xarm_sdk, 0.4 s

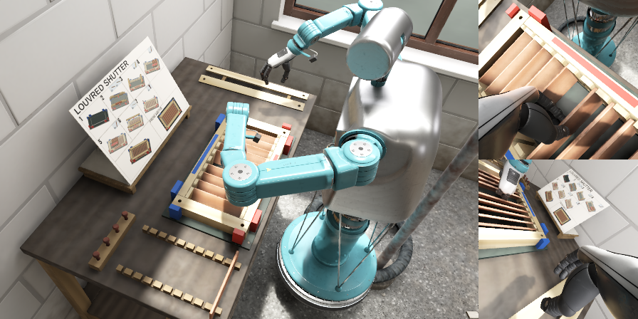R 442 -240 122, 0 0 -100, 86 50 0, 49, tips 15 14 124, 21 79 126, 4 79 125. L 441 195 41, 1 68 -73, 6 73 68, 7, tips 15 -36 125, 21 -58 126, 4 -57 126. Base. Camera 192 948 1040, 19 -62 -76, -93 -36 7
right.set_servo_cartesian([442.3, -240.4, 122.1, -180.0, -0.1, 120.3])
right.set_gripper_position(437)
right.move_thumb(15.4, 14.5, 124.2)
right.move_index(21.3, 78.7, 125.7)
right.move_middle(4.4, 78.9, 125.4)
left.set_servo_cartesian([441.5, 194.9, 41.0, 136.9, -1.8, 176.9])
left.set_gripper_position(58)
left.move_thumb(15.2, -36.2, 124.8)
left.move_index(20.9, -58.1, 126.0)
left.move_middle(3.6, -57.4, 126.0)
base.move(0.0, 0.0, 0.0)

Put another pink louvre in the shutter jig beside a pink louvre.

right.set_gripper_position(442)
right.move_thumb(15.5, 14.1, 124.2)
right.move_index(21.3, 78.2, 125.7)
right.move_middle(4.4, 78.5, 125.3)
left.set_servo_cartesian([439.0, 185.4, 72.8, 137.5, -1.7, 177.8])
left.set_gripper_position(134)
left.move_thumb(15.1, -31.2, 124.0)
left.move_index(20.9, -62.1, 125.0)
left.move_middle(3.6, -62.5, 125.1)
base.move(0.1, 0.0, 0.0)
